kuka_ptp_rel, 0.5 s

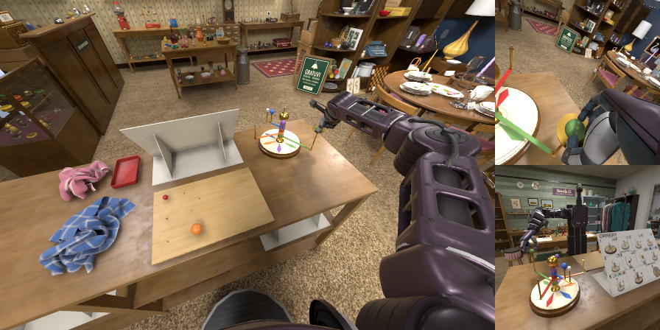R joints 92 51 -102 59 67 -53 74, 656 -415 178, 20 17 -97, 66 -75 0, 13, tips 14 22 91, 14 58 91, 5 36 57, -8 35 50, -18 34 46. Torso joints 687. Base. Head -10 47. Camera 130 -17 588, 67 -12 -73, -17 -98 0

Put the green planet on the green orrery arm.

PTP_REL {A1 -0.56, A2 -0.16, A3 0.04, A4 -0.33, A5 -0.15, A6 0.49, A7 0.15}
GRIP(10.0)
